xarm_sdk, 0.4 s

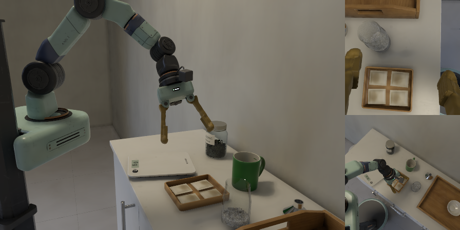R 130 -369 212, -32 -44 -84, -57 80 -21, 100. Camera -474 -594 439, 88 38 -27, 40 -92 1
arm.set_servo_cartesian([129.5, -369.3, 212.0, -166.1, -30.2, -151.7])
arm.set_gripper_position(850)

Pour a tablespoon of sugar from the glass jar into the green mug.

arm.set_servo_cartesian([142.9, -395.9, 159.7, -164.0, -42.9, -140.4])
